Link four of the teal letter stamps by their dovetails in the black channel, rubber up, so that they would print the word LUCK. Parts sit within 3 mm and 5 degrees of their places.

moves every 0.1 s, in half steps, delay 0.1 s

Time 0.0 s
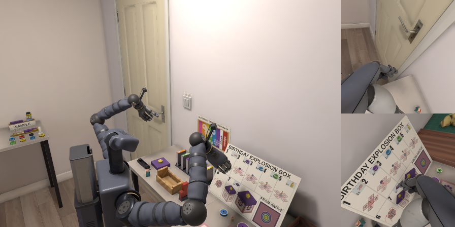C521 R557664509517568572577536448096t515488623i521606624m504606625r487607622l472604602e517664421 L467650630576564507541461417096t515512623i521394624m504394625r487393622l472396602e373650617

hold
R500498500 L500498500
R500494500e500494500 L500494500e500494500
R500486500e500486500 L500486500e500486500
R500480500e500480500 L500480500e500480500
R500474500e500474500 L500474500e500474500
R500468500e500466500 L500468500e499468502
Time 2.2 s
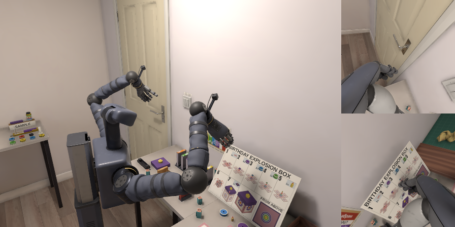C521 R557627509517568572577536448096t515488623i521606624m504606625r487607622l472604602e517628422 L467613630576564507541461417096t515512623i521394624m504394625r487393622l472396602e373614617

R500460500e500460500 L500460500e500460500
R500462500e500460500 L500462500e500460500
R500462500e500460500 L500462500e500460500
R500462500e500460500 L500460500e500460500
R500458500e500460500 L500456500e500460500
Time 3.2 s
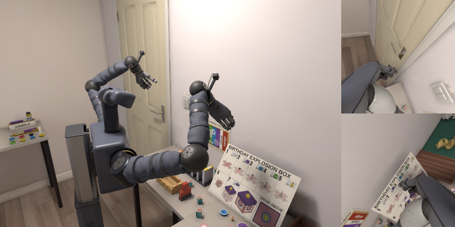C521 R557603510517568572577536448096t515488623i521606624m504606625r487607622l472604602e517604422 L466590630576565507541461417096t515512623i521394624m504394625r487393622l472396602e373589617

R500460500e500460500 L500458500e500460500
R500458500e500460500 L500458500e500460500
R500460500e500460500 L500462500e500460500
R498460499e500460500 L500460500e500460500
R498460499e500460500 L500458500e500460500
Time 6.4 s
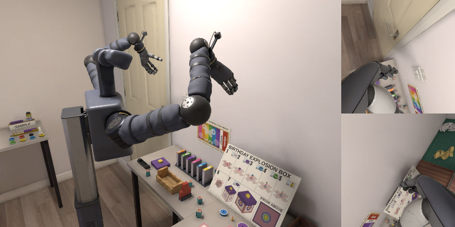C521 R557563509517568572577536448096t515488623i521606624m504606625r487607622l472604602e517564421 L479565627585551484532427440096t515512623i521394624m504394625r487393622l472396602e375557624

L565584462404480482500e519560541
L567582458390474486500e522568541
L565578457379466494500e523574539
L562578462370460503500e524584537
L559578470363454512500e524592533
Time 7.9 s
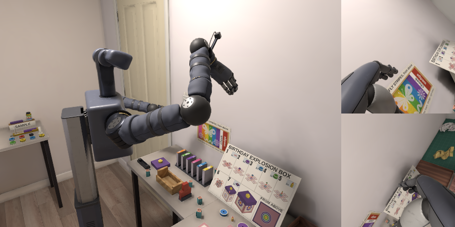C521 R557564510517568572577536448096t515488623i521606624m504606625r487607622l472604602e517564421 L514658596561575473425565511096t515512623i521394624m504394625r487393622l472396602e393627638

L460612416429474562500e512550481
L456592419444478556500e511538483
L460572430455484547500
L465554441467490537500
L474534459477492527500
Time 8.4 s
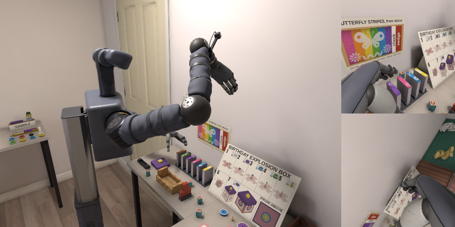C521 R557563510517568572577536448096t515488623i521606624m504606625r487607622l472604602e517564421 L503683576532574441406516469096t515512623i521394624m504394625r487393622l472396602e395637633

L485516477488496514500
L494506490
hold
hold
hold
Lm500501500
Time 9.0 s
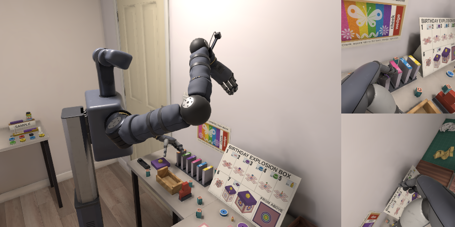C521 R557564510517568572577536448096t515488623i521606624m504606625r487607622l472604602e517564421 L499688569525571434406500465096t515512623i521394624m504394625r487393622l472396602e395640631

Li498500500m500515500r500508501l500502501
Li496500500m500547485r500538496l502520507
Li495500500m501556465r502563471l505552498
Lm502544453r502555450l507563471
Li498500500m502519463r502529450l505543452
L500500500499500502500r501506471l503516462
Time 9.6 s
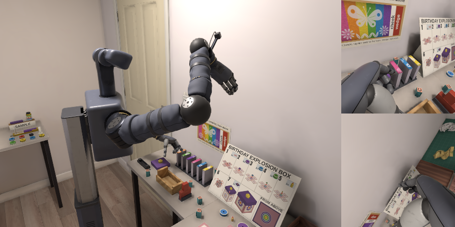C521 R557564510517568572577536448096t515488623i521606624m504606625r487607622l472604602e517564421 L499688569525571434406501465072t515512623i516396624m505454586r489459585l478457591e395640632

Ll500501484
Lm500500498r501499497l500499495
L505500503504496502500t500492501i499508501l500499496
L515502506507490504500t500488501i499511501
L526502507512486506500t500487501i500512501
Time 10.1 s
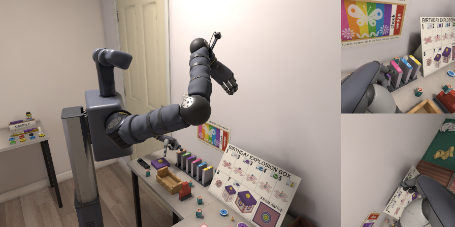C521 R557564510517568572577536448096t515488623i521606624m504606625r487607622l472604602e517564421 L500688570525571435407499464069t515511623i515396624m506456574r490460566l478461561e396641631

L536500509518480509500t500487500i500513500
L543494513519476512500t500487500i500513500
L546488515519474515500t500487500i500513500
L549486519519472515500t500487500i500513500e570538473
L552488518519472515500t500498500i500501500
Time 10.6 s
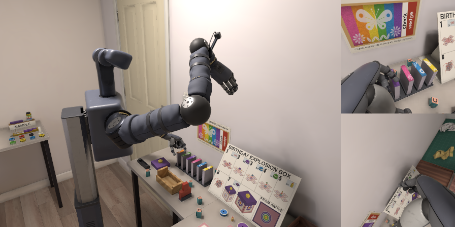C521 R557564510517568572577536448096t515488623i521606624m504606625r487607622l472604602e517564421 L510687573529582451416498447038t515490624i515418625m506456574r491459566l479461560e405652625

L552490518519474516500t500490499i501511499m500500499r500500499l500500499
L553490519518474518500t499500500i500503500m500501500r499500500l501500500
L553494519516474517500t500497500i500504500m500500501
L555498520515474519500t500497500i500503500m500500501
L557502520512472520500t502481496i502519496m500500498r500500498l500499498
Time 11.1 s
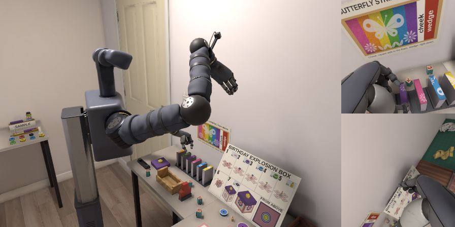C521 R557564510517568572577536448096t515488623i521606624m504606625r487607622l472604602e517564421 L525685580524594474434496425025t515482624i515427625m506457574r490459566l479461560e433659614

L557506520512472520500t500498500i499500500m500499500r500501500l500499500e587492462
L553512519512474520500i499495501m500500501e583486462
L552516518512474520500m500500501r500500501l500500501e578484457
L548526516510474521500e574482453
L545534512509474522500e571480449
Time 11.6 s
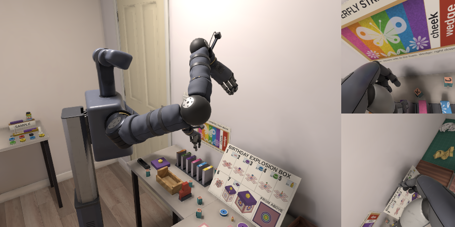C521 R557564510517568572577536448096t515488623i521606624m504606625r487607622l472604602e517564421 L540688586510599489457494410021t515479624i515428626m506456575r490460566l479460559e455656602

L542546510508474524500e569478446
L535560507507476526500
L527568505505480525500
L517572502502486522500
L507566499502490517500
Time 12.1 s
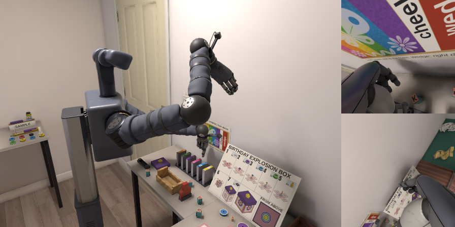C521 R557564509517568572577536448096t515488623i521606624m504606625r487607622l472604602e517564421 L548702588490599494477492403022t515479624i515427626m506457574r490460566l478460559e469651589

L498552499502494510500
L497532501503496504500
L497514501
L500502500500500500500
hold
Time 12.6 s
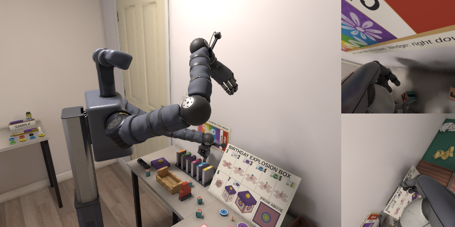C521 R557564509517568572577536448096t515488623i521606624m504606625r487607622l472604602e517564421 L549713588481598495484492402022t515479624i515427626m506457574r490460566l478460559e475648579

hold
L494510499t500497500i500504500
L489522499t501491499i501509498m500500498r500500499l500500499
L490530497t500497500i500504499m500499500r501500500l500501500
L493530496t500501500i500499500m500500501r500500501e496500498
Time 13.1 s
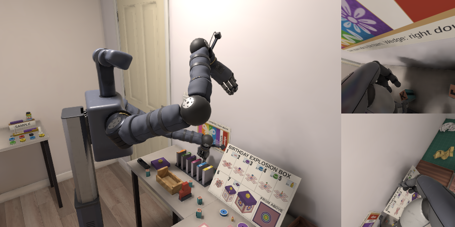C521 R557564510517568572577536448096t515488623i521606624m504606625r487607622l472604602e517564421 L547717588481598495483491402013t515474624i516433624m506457573r490460565l478461559e474649579

L495526497r500500501e500496500
L497518501e499496502
L497510501
L497502501498500499500
hold
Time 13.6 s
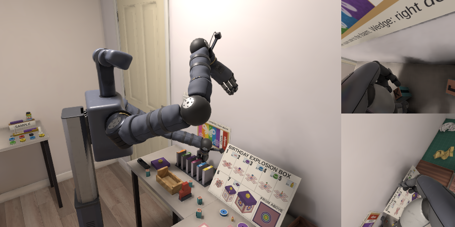C521 R557564509517568572577536448096t515488623i521606624m504606625r487607622l472604602e517564421 L546722587481598494483491402019t515477624i515430625m506457575r490460566l478461560e474649579

L500500500
hold
hold
Lt500496500i499504500
Lt500492500i500508500
Lt500495499i500505499m500500499r500500499
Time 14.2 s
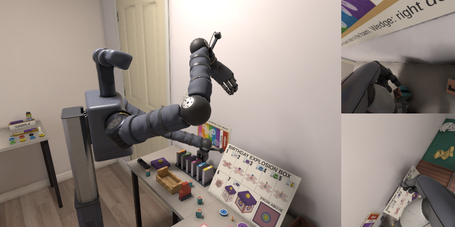C521 R557564509517568572577536448096t515488623i521606624m504606625r487607622l472604602e517564421 L546722587481598494483491402017t515476624i515431625m506457575r490460566l478461560e474649579

Lt500498500i500503500m500499500r500500499
Lt500497500i500504500
Lt500498501i500499501
Lt500497500r500500501
Lt501496499i501506498m500501499r500499500
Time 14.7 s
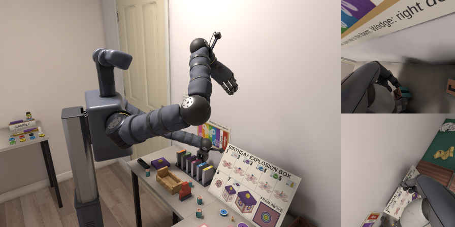C521 R557564509517568572577536448096t515488623i521606624m504606625r487607622l472604602e517564421 L546722587482598494483491402010t515471624i515436626m506456574r490460566l478461559e474649579

Lt501490497i502514496m500500497r500500497l501499498
Lt502485495i503519494l501499497
Lt501484495i502516495m500500497r500500497
Lt501483495i502516495m500500497r500500497l501500497
Lm500500497r500500497
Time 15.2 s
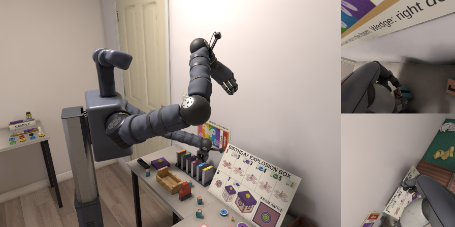C521 R557564510517568572577536448096t515488623i521606624m504606625r487607622l472604602e517564421 L546722587482598494483491402008t515470624i516438625m506456572r490460563l479461557e474649579

Lm500500497l500500498
Lm500500497r500500497l500500498
L500496500
L498476504501504498500m500500497r500499497l500499498
L497454510504508497500
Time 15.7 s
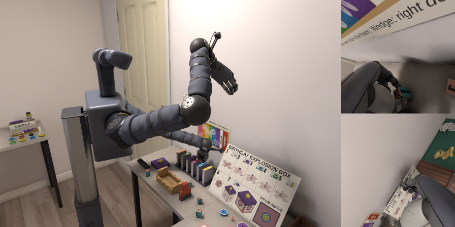C521 R557564509517568572577536448096t515488623i521606624m504606625r487607622l472604602e517564421 L546721587482598494483491402008t515470624i515438625m507456567r490460559l479461554e474649579

L492442516505512496500m500500497l500499498
L489438517505516496500
L488436519505520494500m500499498r499499499l500499499
L487432520504524493500
L481428524505528491500
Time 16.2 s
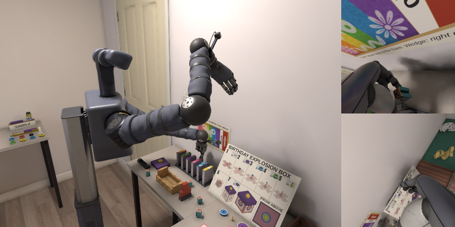C521 R557564510517568572577536448096t515488623i521606624m504606625r487607622l472604602e517564421 L545706591486599500470496405008t515470624i515438625m507455564r490459557l478459551e467651593

L477424527505532491500r500498499e458486573
L474428525505534491500e458480573
L473432522504536493500
L470440518501536494500
L469448516501536494500
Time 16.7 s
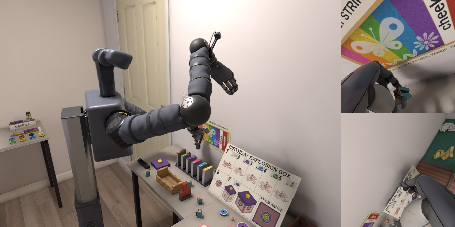C521 R557564510517568572577536448096t515488623i521606624m504606625r487607622l472604602e517564421 L539687598495600508443504418008t515470624i515438625m507455563r490457556l478459551e455648612

L466458514500538496500
L464464513499538497500
L463468510500536500500
L462474508500536500500
L461480505500536500500
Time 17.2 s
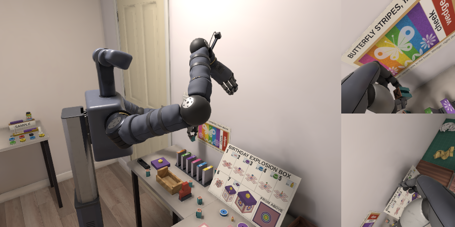C521 R557564510517568572577536448096t515488623i521606624m504606625r487607622l472604602e517564421 L530675602502600509418507443008t515470624i515438625m507455563r490457556l478459551e441642626

L461482505500536500500
L460486504499536502500e445464537
L461490502499538502500
L461494502501538503500
L459496501501536503500
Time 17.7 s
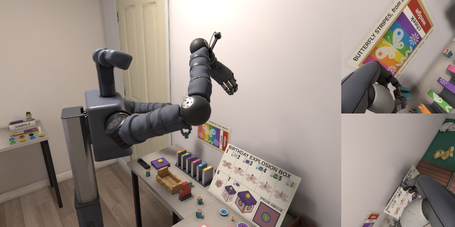C521 R557564510517568572577536448096t515488623i521606624m504606625r487607622l472604602e517565421 L519671603504600508403506475008t515470624i515438625m507455563r490457556l478459551e425634636

L459498501501536503500
L459498501501536503500
L461500502502536501500
L461504502502538501500
L461506502501538503500
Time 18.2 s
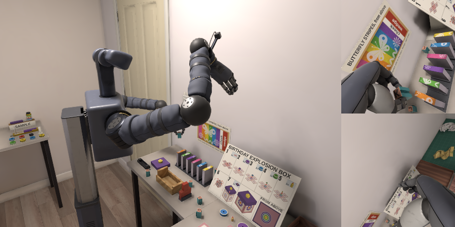C521 R557564510517568572577536448096t515488623i521606624m504606625r487607622l472604602e517564421 L508670603505599509401504509008t515470624i515438625m507455563r490457556l478459551e411625641

L461506502501536503500
L461508502502536501500
L461508502502536501500
L461510502504538502500
L462512503504538502500
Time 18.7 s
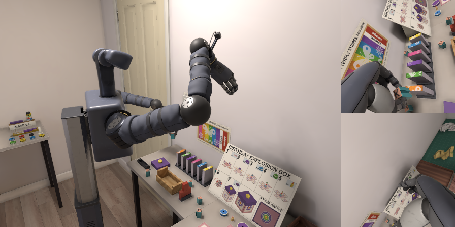C521 R557564510517568572577536448096t515488623i521606624m504606625r487607622l472604602e517564421 L496672604507599509411502546008t515470624i515438625m507455563r490457556l478459551e399614643

L462514503502536501500
L462514503502536501500
L462514503502538501500
L462516503503538499500
L462518503503538499500
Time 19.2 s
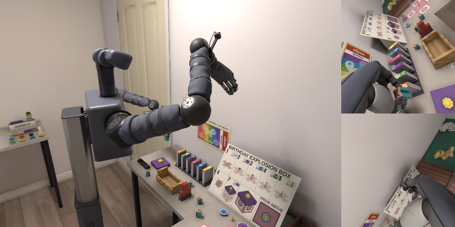C521 R557564510517568572577536448096t515488623i521606624m504606625r487607622l472604602e517564421 L487676604509599509430500572008t515470624i515438625m507455563r490457556l478459551e394610642

L464518504503538499500
L464520504503538499500
L462520503502538501500
L463520506502538501500
L463522506503538499500
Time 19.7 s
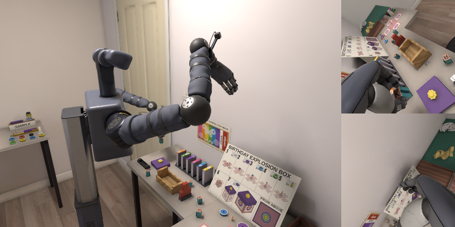C521 R557564510517568572577536448096t515488623i521606624m504606625r487607622l472604602e517564421 L477681605512599507460499591008t515470624i515438625m507455563r490457556l478459551e391608642

L464522504503536499500
L464524504503536499500
L464524504501538498500
L466524505501538498500
L466526505500536500500
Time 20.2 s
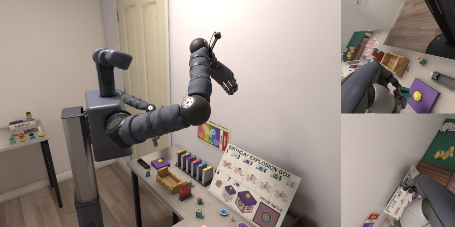C521 R557564510517568572577536448096t515488623i521606624m504606625r487607622l472604602e517564421 L467687606516599504494497600008t515470624i515438625m507455563r490457556l478459551e391608642

L463526506500536500500
L465526507503538499500
L466528505503538499500
L466530505500536500500
L466530505500536500500
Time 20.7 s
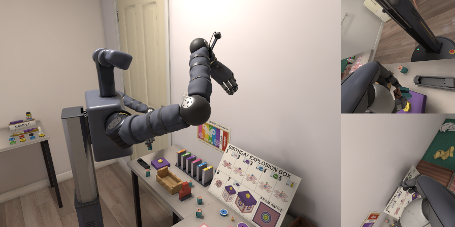C521 R557564510517568572577536448096t515488623i521606624m504606625r487607622l472604602e517564421 L457694608517599499529496596008t515470624i515438625m507455563r490457556l478459551e391610642

L466530505501536498500
L466530505501536498500
L465532507500538500500
L468534506500536500500
L472534506500532500500
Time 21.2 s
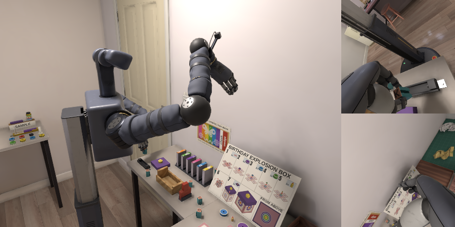C521 R557564510517568572577536448096t515488623i521606624m504606625r487607622l472604602e517564421 L447704609516598492563496578008t515470624i515438625m507455563r490457556l478459551e393615641

L475532505500528500500
L480530503501522498500e512510499
L486528502501516498500
L493516501
L498506499
